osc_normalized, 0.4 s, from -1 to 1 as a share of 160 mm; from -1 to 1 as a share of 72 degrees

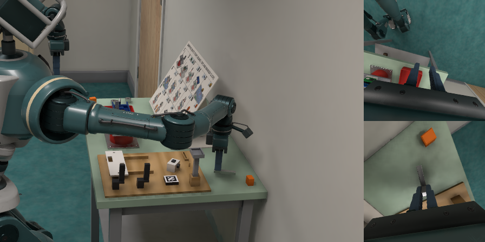R 543 -366 30, 1 -1 -100, -75 -66 0, 11. L 366 299 186, -1 1 -100, 46 89 0, 26. Base. Camera -716 -1453 930, 64 65 -41, 73 -68 7

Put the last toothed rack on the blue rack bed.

[-0.125, 0.428, 0.287, 0.000, -0.001, 0.302, 1.00, 0.000, 0.000, 0.000, 0.000, 0.000, 0.000, 0.52, 0.000, 0.000, 0.000]
